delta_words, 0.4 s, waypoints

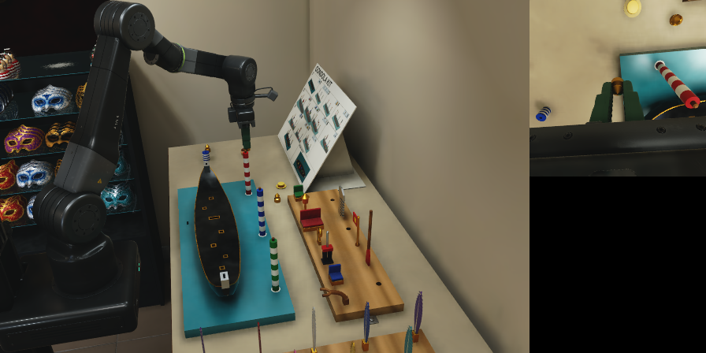R -87 658 1360, 1 100 1, 17 1 -99, 13. Base. Camera 805, -2 50 87, 100 5 0

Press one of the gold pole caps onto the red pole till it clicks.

R up 56 near 71 tipaway 0 close 13
